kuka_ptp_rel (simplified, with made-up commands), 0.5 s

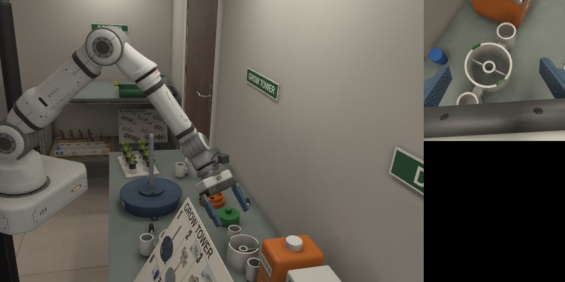R joints -16 40 104 -91 28 -56, 717 80 946, 64 -31 -70, -44 -90 0, 110. Torso joints 527. Base. Camera 899 -809 1509, -26 90 -36, 95 30 6

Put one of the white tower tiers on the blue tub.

PTP_REL {A1 0.24, A2 7.47, A3 -5.04, A4 -4.59, A5 -0.04, A6 4.97}
GRIP(104.8)
